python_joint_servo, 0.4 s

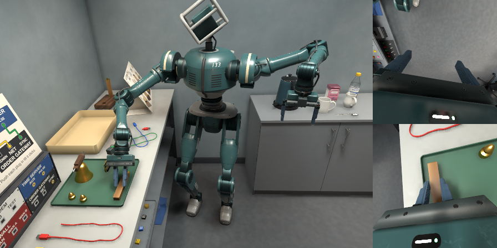R joints 62 37 -72 71 -124 44 20, 671 -224 34, 62 19 -76, 30 -95 0, 25. L joints 34 113 -30 119 110 -86 16, 295 454 236, 0 0 -100, 0 100 0, 110. Torso joints 381. Base. Camera 1318 325 750, -82 -30 -49, -32 95 -4
right.servo_j([1.078, 0.653, -1.264, 1.237, -2.163, 0.765, 0.355])
right.gripper.move(0.025)
left.servo_j([0.595, 1.975, -0.528, 2.077, 1.911, -1.500, 0.276])
left.gripper.move(0.110)
torso.move(0.381)
base.move(0.000, 0.000, 0.000)

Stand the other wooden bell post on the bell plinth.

right.servo_j([1.078, 0.655, -1.263, 1.229, -2.153, 0.760, 0.342])
right.gripper.move(0.040)
